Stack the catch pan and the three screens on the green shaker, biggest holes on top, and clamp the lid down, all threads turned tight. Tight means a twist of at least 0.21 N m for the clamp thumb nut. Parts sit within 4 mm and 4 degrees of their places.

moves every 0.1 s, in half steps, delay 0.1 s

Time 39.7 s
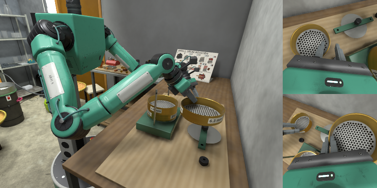C524 R559568392569571512517499402005e446575352 L583595440539572442417500444034e500583537

R458476600500482500500e519512526
R449484598498482499500
R439492595498484499500
R431502586498486499500
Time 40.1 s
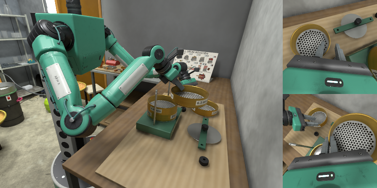C524 R549564413567571521530499405005e450577357 L583595440539572442417500444034e500583537

R423512578498486499500
R420520568500488500500
R424528555500490500500
R439532538498492499500
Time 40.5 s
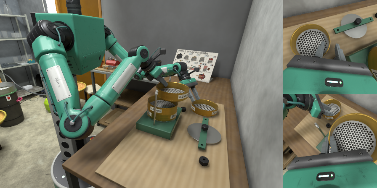C524 R533567429565571527539499408005e446582360 L583595440539572442417500444034e500583537

R460530524
R478520510
hold
R498500501
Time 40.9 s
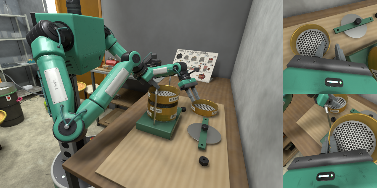C524 R526573433564572528541499409005e440586360 L583595440539572442417500444034e500583537

hold
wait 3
R496498499
hold
R498498499
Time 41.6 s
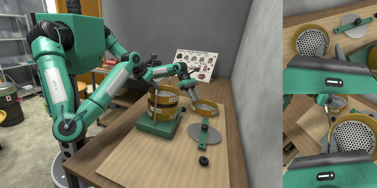C524 R526574433564572528541499409005e439586360 L583595440539572442417500444034e500583537

hold
hold
R498502501 L501506498
R498508501 L502514492500498500500
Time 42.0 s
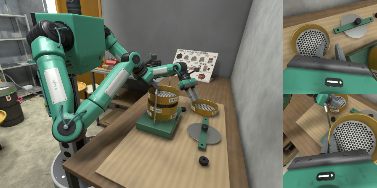C524 R526574433564572528541499409005e439586360 L583595440539572442417500444034e500583537

R498512501 L504526487
R498512501 L506538485
R498512501e488510505 L510542486e493506475
R498510501 L510540486
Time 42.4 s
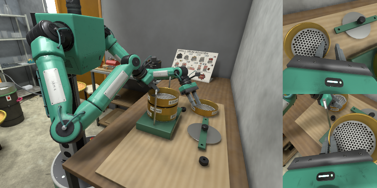C524 R526577433564572528541499409005e438587360 L585602437539572442417500444034e500583534

R498506501 L505530489
R498504501 L504520495
R498500501 L501508498
R498498501
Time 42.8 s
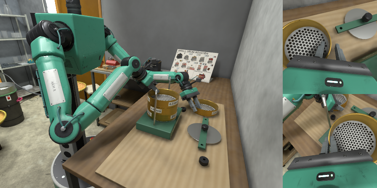C524 R526578433564571528541499409005e436588360 L587609435539572442417500444034e498584530

hold
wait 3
L498496499
hold
hold
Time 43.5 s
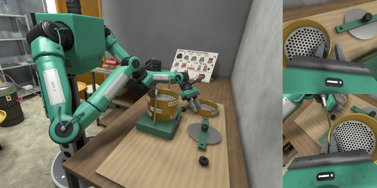C524 R526578433564572528541499409005e436588360 L587609434539572442417500444034e499584530

hold
R498498501500498500540 L498498501500500500466
R498498501500498500540
R498498501499500498540
R499498502499500498520
